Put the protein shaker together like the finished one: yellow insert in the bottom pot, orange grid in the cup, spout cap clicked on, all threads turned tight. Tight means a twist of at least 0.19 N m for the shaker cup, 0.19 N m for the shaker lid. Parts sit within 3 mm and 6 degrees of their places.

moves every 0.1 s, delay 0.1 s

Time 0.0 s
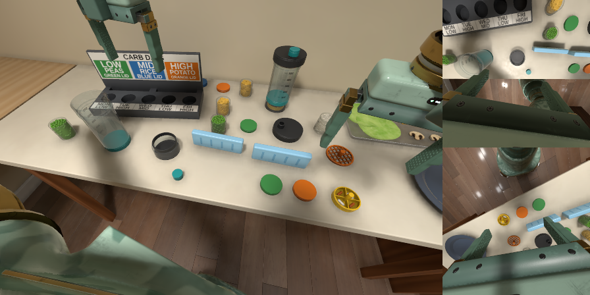C551 R556555294500600499409500542110e612502248 L457543345500600501591500459110e396513314 E524551

hold
R500497499 L500496499
R499489499e498491498 L500489498e499486496
R499480498e497482496 L499480498e499475493
R499473498501500500500e496475494 L499473498501500500500e500469492
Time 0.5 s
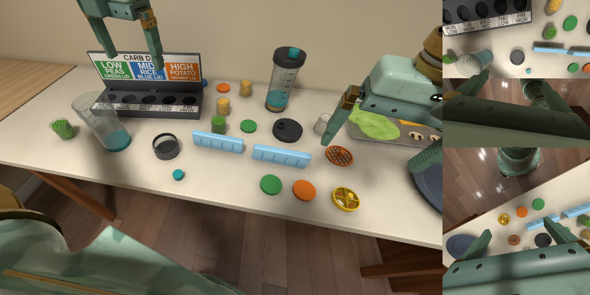C551 R557554294500600499409500542110e612503248 L457542346500600501591500459110e396513314 E524551

R500473498e496476494 L499473498e501470494
R501476500e496476495 L500476500e501472494
R501479501e496478496 L501479501e501473495
R500482501e496480498 L501482501e501476496
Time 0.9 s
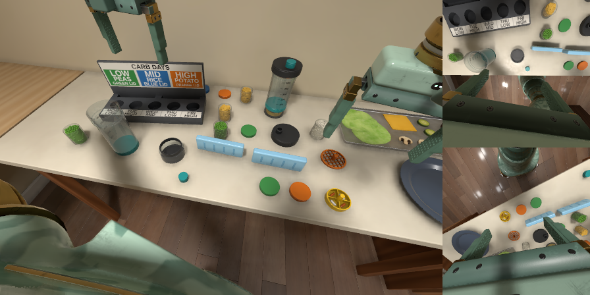C551 R558554298500600500409500542110e612502250 L458541349500600501591501459110e398510315 E524551

R500487500e497484499 L500487501e500480497
R500496500 Le499490498
L500500500
R500501500499500500500 L500501500499500500500
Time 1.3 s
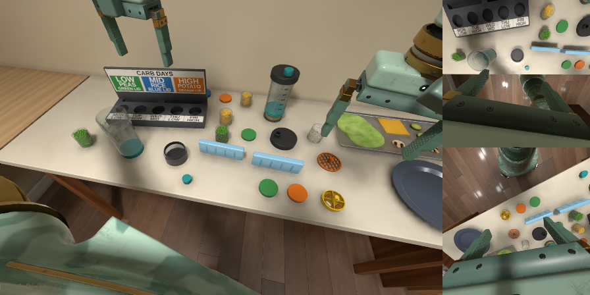C551 R559556300500600500409500542110e612503251 L460544352500600501591501459110e399508316 E524551

hold
hold
B500502502
B502508511
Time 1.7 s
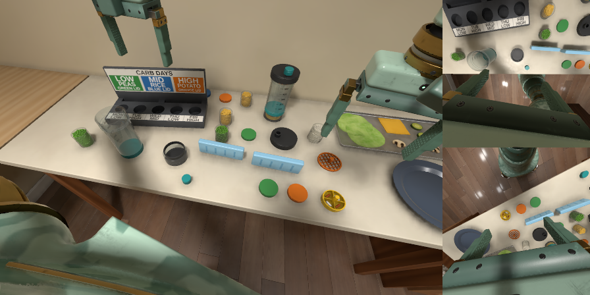C551 R559556300500600499409500542110e612503251 L459544352500600500591500459110e399508316 E524551

B505517526
B507528542
B508538555
B509545565
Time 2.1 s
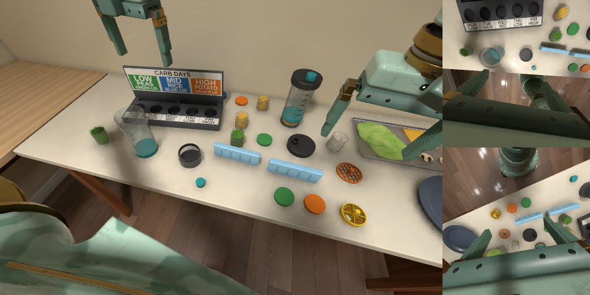C551 R559556300499600499409500542110e613503248 L459543352500600501591501459110e402508317 E524551

B510549571
B511550574
R500499499 B510550573
B510546568
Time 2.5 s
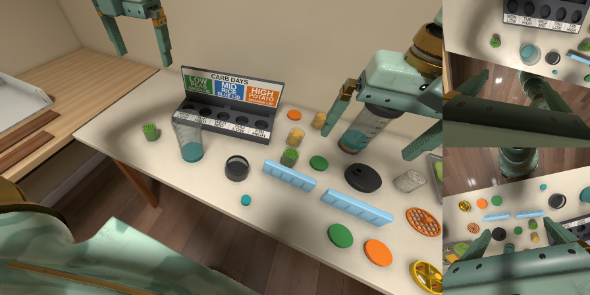C551 R559556300500600499409500542110e614502246 L459544352500600500591500459110e404508317 E524551

L500499498 B509541559
B507532548
B505523534
B503512518
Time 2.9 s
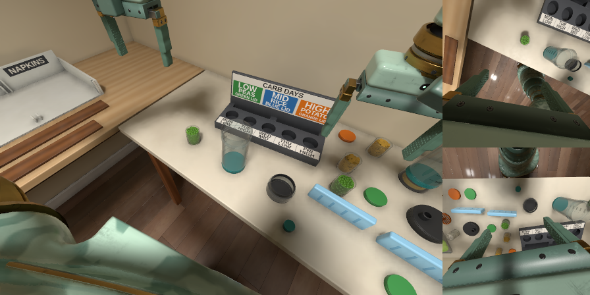C551 R559556300500600499409501542110e614502248 L460544352500600500591500459110e402508316 E524551

hold
hold
hold
hold
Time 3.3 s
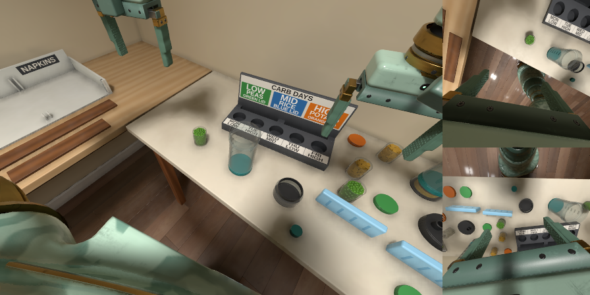C551 R559556300500600499409500542110e611502251 L460543352500600501591500459110e399508316 E524551

hold
hold
hold
hold
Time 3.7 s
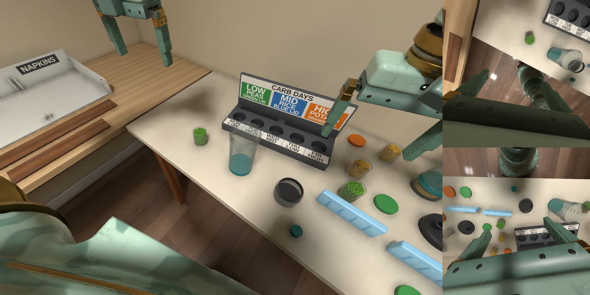C551 R559556300500600499409500542110e612502251 L460544352500600500591500459110e399508316 E524551

hold
hold
E490500
E466500
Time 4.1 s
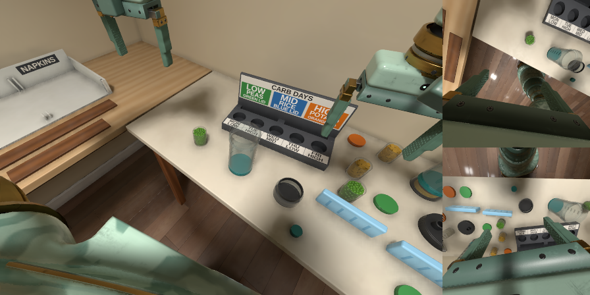C551 R559556300500600499409500542110e612502251 L459544352500600500591500459110e399508316 E524551

E432500
E399499
E375499
E366499
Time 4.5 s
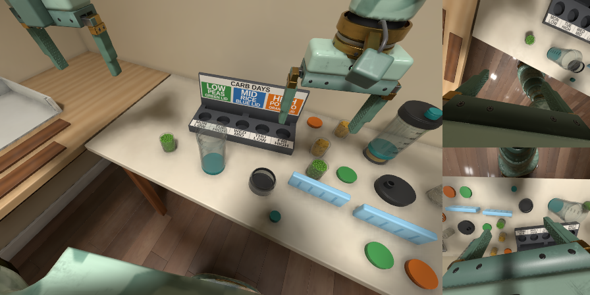C551 R538556314500600499401500514110e602502282 L428544336500600500599500486110e380508284 E508551

E373499
E396499
E432500
hold
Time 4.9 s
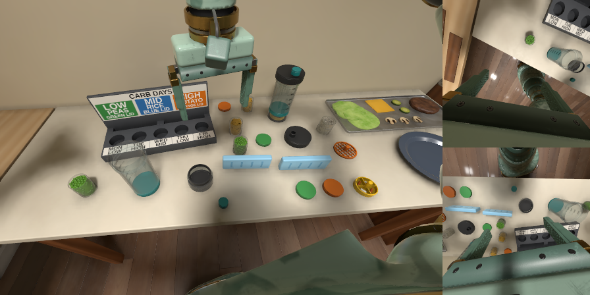C551 R494556322501600499407500464110e566503326 L388544287500600500593500536110e371508219 E479551

hold
hold
hold
hold
hold
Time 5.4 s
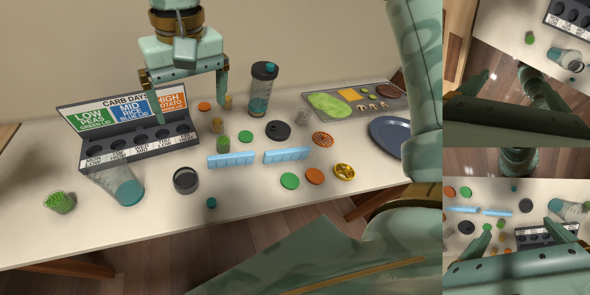C551 R487556322501600499410500457110e558502331 L384544278500600500590500544110e372508209 E474551

R509502500500503500460
R519504501500508500460
R535507503500514501460
R548510505500520501474
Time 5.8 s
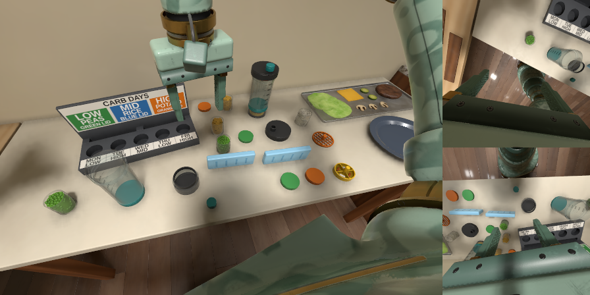C551 R492557322501600499407500464057e562503331 L384544278500600500590500544110e372508209 E474551

R555512505500523500500
R557513505500523499500
R556515505500523499500
R556516505500524499500
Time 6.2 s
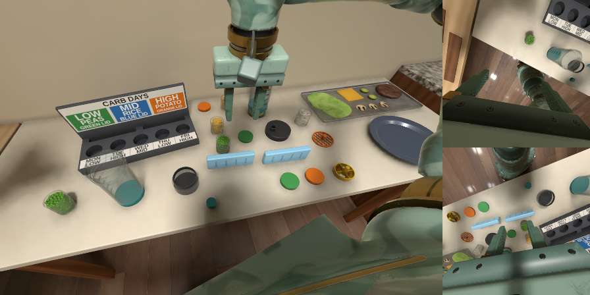C551 R515562324500600499400500495044e584510328 L384544278500600500590500544110e372508209 E474551

R556517505500525500500
R556518505500525500500
R556520505500524499500
R555522505500524499500
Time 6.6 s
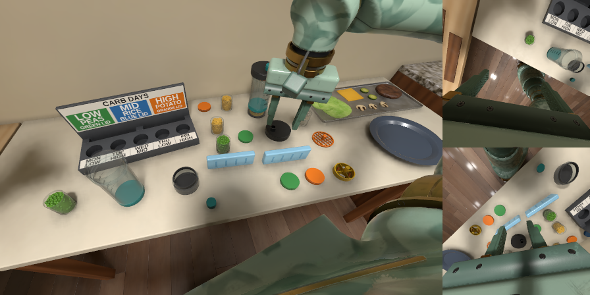C551 R537570326499600499404499530044e606521317 L384544278500600500590500544110e372509209 E474551

R554524505500524499500
R554525504500524499500
R554526504501524498500
R553527504501524498500e521530453
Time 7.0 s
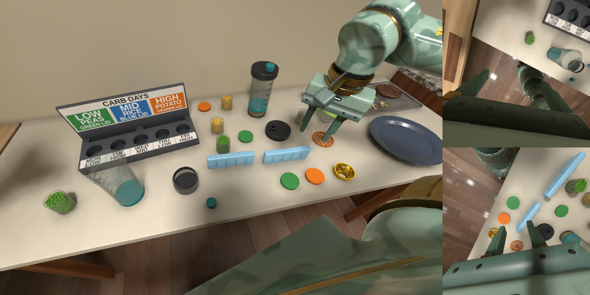C551 R559580328498600499420499560044e623535299 L384544278500600500590500544110e372508209 E474551

R552528505500524499500e515528455
R551529505500524499500
R551531505500524499500
R551532505500524499500
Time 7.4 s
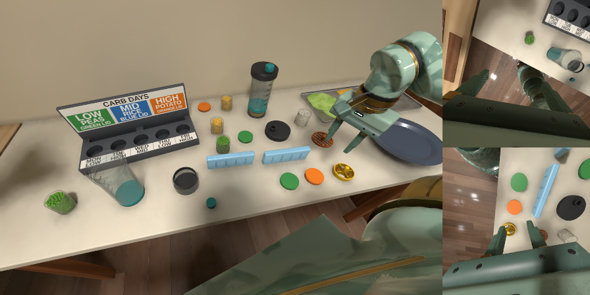C551 R580593329499600500445500583044e629547280 L384544278500600500590500544110e372509209 E474551

R549531505501524499500e502516470
R547529504501522499500e499516477
R536522503500517499500
R525515502500511499500
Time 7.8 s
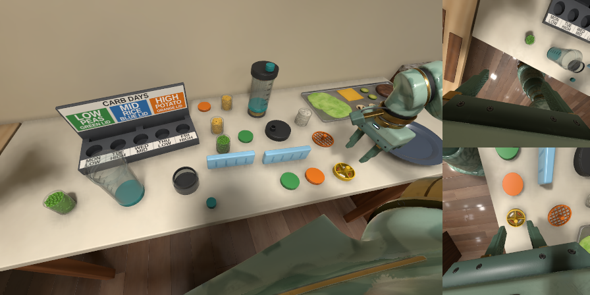C551 R599605331499600500474500597044e631553267 L384544278500600500590500544110e372509209 E474551

R513507501501506499500
R505502501
hold
hold
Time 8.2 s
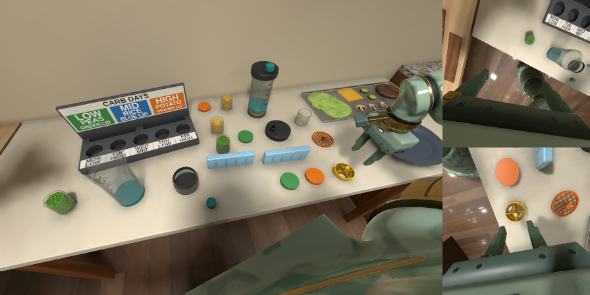C551 R604608331500600500482500598044e631554264 L384544278500600500590500544110e372509209 E474551

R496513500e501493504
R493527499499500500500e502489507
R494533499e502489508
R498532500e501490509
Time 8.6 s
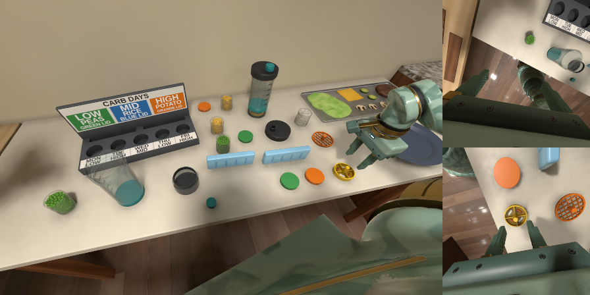C551 R602615331500600499482501598044e631552266 L384544278500600500590500544110e372508209 E474551

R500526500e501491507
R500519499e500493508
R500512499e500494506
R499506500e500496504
